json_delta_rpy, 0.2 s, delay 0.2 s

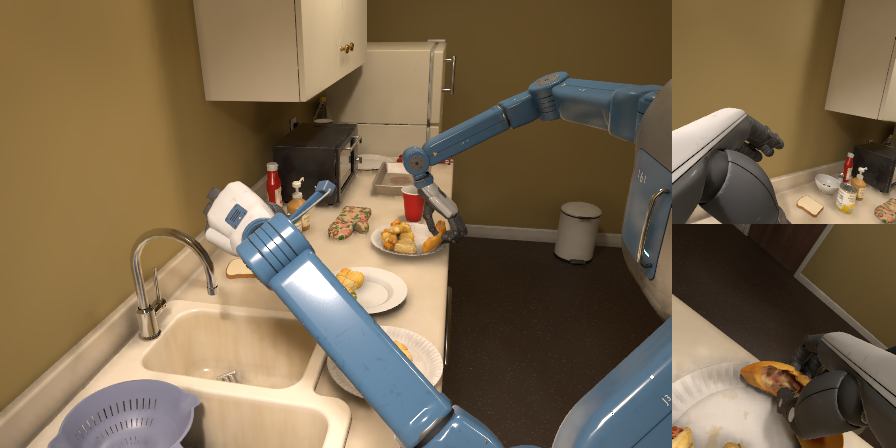R 554 -665 35, 24 1 -97, -97 -4 -24, 11, tips 28 85 163, 33 116 149, 7 120 157, -19 111 150, -45 97 129. L 833 76 390, 3 -84 -55, -87 24 -42, 136, tips 21 15 175, 30 -148 177, 6 -149 178, -18 -150 173, -40 -147 146. Camera 506 887 759, 21 -89 -40, -97 -22 -3

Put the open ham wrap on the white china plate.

{"right": {"position": {"x": 2.1, "y": 0.5, "z": 12.0}, "grip": 0.00}}
